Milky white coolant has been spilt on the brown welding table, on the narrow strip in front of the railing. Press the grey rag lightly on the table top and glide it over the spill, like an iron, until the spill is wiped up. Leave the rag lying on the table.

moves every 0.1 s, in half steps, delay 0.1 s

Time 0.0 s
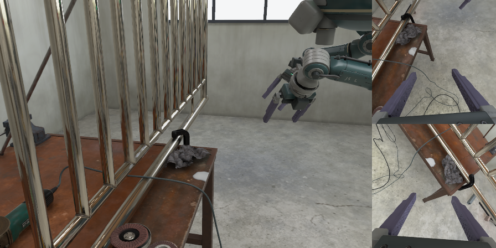C520 R584596566437577489447468579080e659531536 L568582478487579560599505515080e631540434

hold
R500502500 L500502500
R500508500e500508500 L500508500e500508500
R500516500e500516500 L500516500e500518500
R500524500e500526500 L500524500e500526500
R500532500e500534500 L500532500e500534500
R500540500e500542500 L500540500e500542500
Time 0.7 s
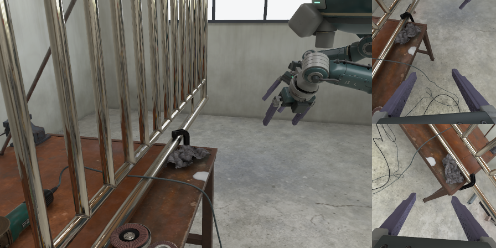C520 R584599566437577489447468579080e659536536 L568586478487579560599505515080e631544434

R500548500e500548500 L500548500e500546500
R500554500e498548501 L500554500e500546500
R500556500e496548501 L500556500e500546500
R500554500e498548501 L500554500e500546500
R500548500e500546500 L500548500e500546500
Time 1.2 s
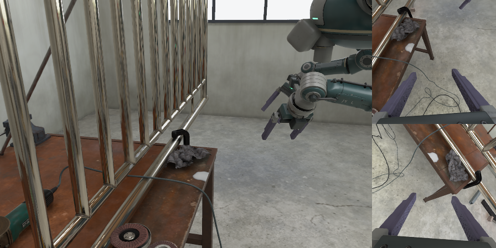C520 R584612566437577489447468579080e659548536 L568599478487579560599505515080e631556434

R500546500e500546500 L500546500e500546500
R500544500e500546500 L500544500e500546500
R500546500e500546500 L500546500e500546500
R500544500e500546500 L500544500e500546500
R500544500e500546500 L500546500e500546500
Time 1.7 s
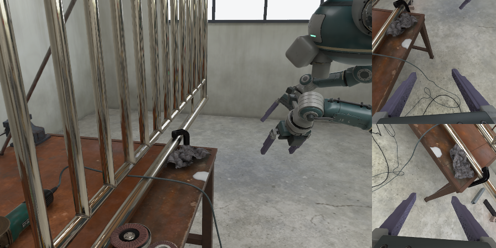C520 R584624566437577489447468579080e659559536 L568610478487579560599505515080e631567434

R500542500e500544500 L500542500e500546500
R500548500e500546500 L500546500e500546500
R500546500e500544500 L500544500e500544500
R500544500e500544500 L500546500e500544500
R500540500e502544499 L500542500e500544500
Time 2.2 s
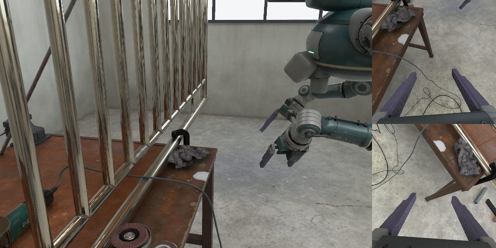C520 R584635566437577489447468579080e659570536 L568621478487579560599505515080e631579434

R500546500e500546500 L500546500e500546500
R500546500e500546500 L500544500e500546500
R500546500e500546500 L500546500e500544500
R500544500e500544500 L500544500e500544500
R500544500e500544500 L500546500e500544500
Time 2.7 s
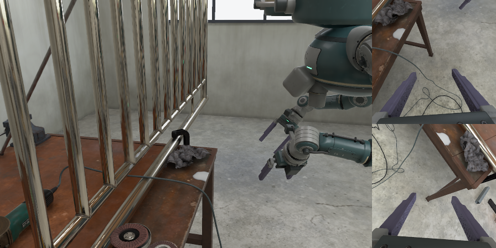C520 R584646566437577489447468579080e659582536 L568633478487579560599505515080e631590434

R500544500e500544500 L500544500e500544500
R500544500e500544500 L500542500e500546500
R500544500e500544500 L500544500e500544500
R500544500e500544500 L500544500e500544500
R500546500e500546500 L500546500e500546500
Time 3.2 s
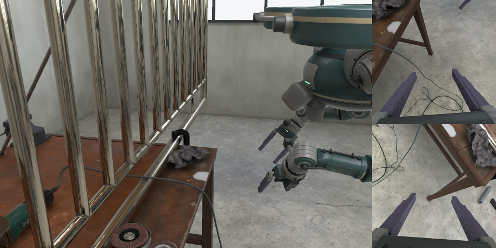C520 R584657566437577489447468579080e659593536 L568644478487579560599505515080e631601434

R500544500e500546500 L500544500e500546500
R500544500e500544500 L500544500e500546500
R500544500e500544500 L500544500e500544500
R500544500e500544500 L500544500e500544500
R500540500e502544499 L500542500e500544500
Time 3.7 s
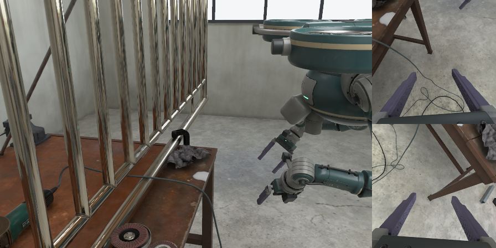C520 R584668566437577489447468579080e659604536 L568655478487579560599505515080e631612434

R500536500e504542499 L500536500e500546500
R502528499e504536499 L500526500e500540500
R502518499e502524499 L500518500e500526500
R500508500
L500504500
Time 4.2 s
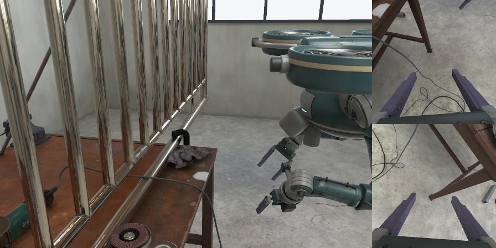C520 R584675566437577489447468579080e659611536 L568662478487579560599505515080e630620434

hold
hold
hold
R484494501498502501460
R464482499496504499460
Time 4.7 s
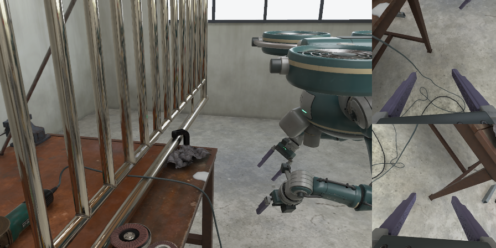C520 R584675566437577489447468579080e659611536 L568662478487579560599505515080e630620434

R435468496493508498460
R418458494492510496500
R403452494491512497460
R398448496489514499460
R395446495489514499460
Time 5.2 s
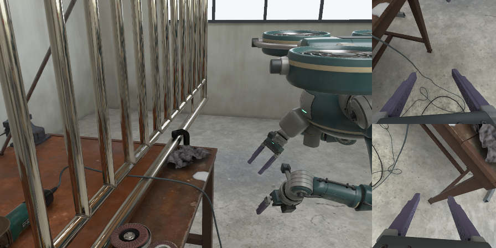C520 R565666565437577489453474585053e645619539 L568662478487579560599505515080e631620434

R397446494489514497466
R394448493489514497500
R392450494489514497500
R391454494489514497500
R391460494489514497500
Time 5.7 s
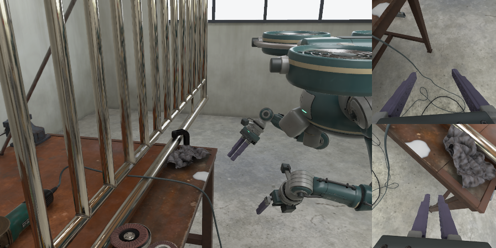C520 R539653564438577489464483592015e619622543 L568662478487579560599505515080e631620434

R386468494489514497500
R384476492489512499500
R384484492489512499500
R386492492489512499500
R390496492489512499500
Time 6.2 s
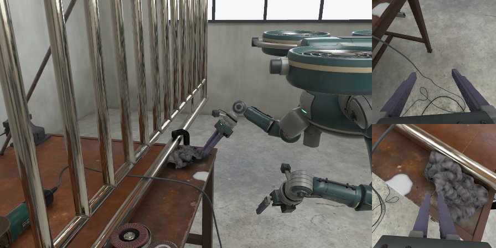C520 R511647563439578488474494596015e593613545 L568662478487579560599505515080e631620434

R403498494492512501500
R427500495494510500500
R450500496496506499500
R474502498
hold
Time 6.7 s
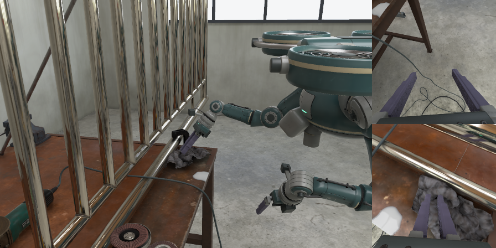C520 R491646561439578488481500598015e579601547 L568662478487579560599505515080e631620434

hold
hold
hold
R500510500
R500526500
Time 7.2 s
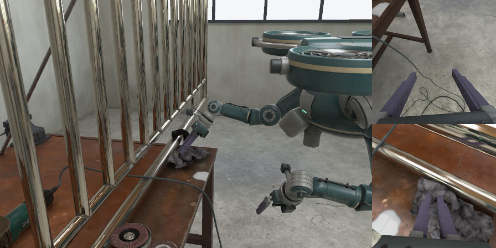C520 R491647561438578488481500598015e579601547 L568662478487579560599505515080e630620434

R500542500
R500550500
R500546500
R500538500
R500526500
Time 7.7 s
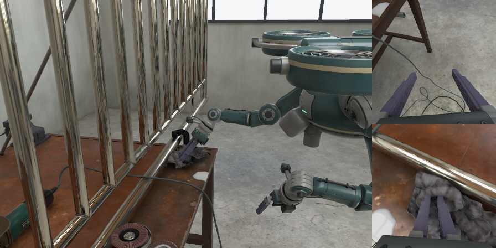C520 R491657561438578488481500598015e579600549 L568662478487579560599505515080e631620434

R500518500
R502514499
R504510499
hold
hold
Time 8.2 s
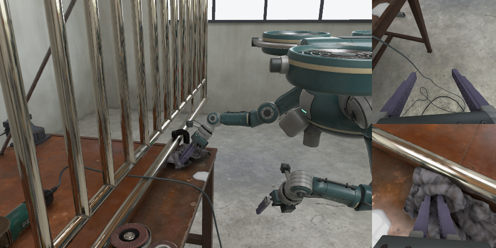C520 R490659561438577488481500598015e579600550 L568662478487579560599505515080e631620434

R508508497
R522508491
R538508481501498496500
R558508470501496496500
R570508462500494494500
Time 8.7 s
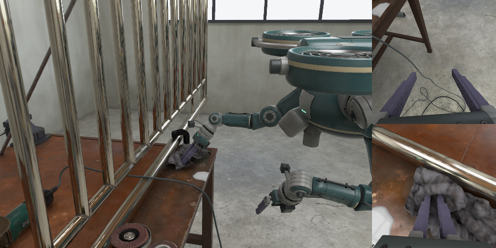C520 R494659560438578489481499598015e584607545 L568662478487579560599505515080e630620434

R577508460500494494500
R578508457500492494500
R575508454499492492500
R565508449499492492500
R544508441498488494500
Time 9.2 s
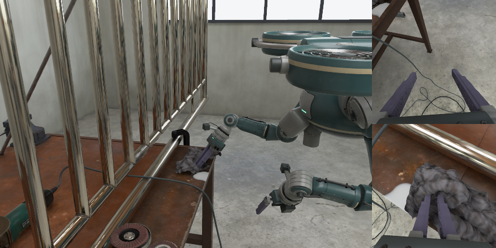C520 R511659550441580486475499597015e598616535 L568662478487579560599505515080e630620434

R521508436497484497500
R503508432497482499500
R494508430497484499500
R491506429497484499500
R491506429497482499500
